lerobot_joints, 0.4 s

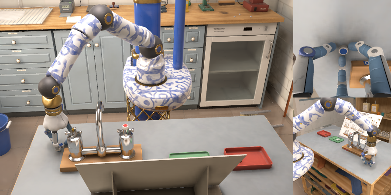R joints 48 49 6 82 -6 50 -100, 454 -383 855, 1 0 -100, 51 86 0, 31, tips 0 -23 146, 20 12 147, -20 12 147. Torso joints 531. Base. Camera 1412 -102 1616, -86 5 -51, 6 100 -1
{"j1.pos": 48.0, "j2.pos": 48.7, "j3.pos": 5.8, "j4.pos": 81.5, "j5.pos": -5.6, "j6.pos": 49.7, "j7.pos": -100.1, "grip.pos": 22, "thumb_x.pos": 0.0, "thumb_y.pos": -23.0, "thumb_z.pos": 146.1, "index_x.pos": 20.4, "index_y.pos": 11.8, "index_z.pos": 146.6, "middle_x.pos": -20.3, "middle_y.pos": 11.8, "middle_z.pos": 146.8, "t1.pos": 531.1, "forward.pos": 0.0, "left.pos": 0.0, "turn_left.pos": 0.0}

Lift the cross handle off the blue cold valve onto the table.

{"j1.pos": 48.1, "j2.pos": 47.7, "j3.pos": 6.0, "j4.pos": 81.6, "j5.pos": -5.5, "j6.pos": 50.6, "j7.pos": -100.2, "grip.pos": 28, "thumb_x.pos": 0.0, "thumb_y.pos": -29.5, "thumb_z.pos": 147.0, "index_x.pos": 26.1, "index_y.pos": 15.3, "index_z.pos": 146.5, "middle_x.pos": -26.3, "middle_y.pos": 15.2, "middle_z.pos": 146.8, "t1.pos": 531.2, "forward.pos": -0.1, "left.pos": 0.0, "turn_left.pos": 0.0}
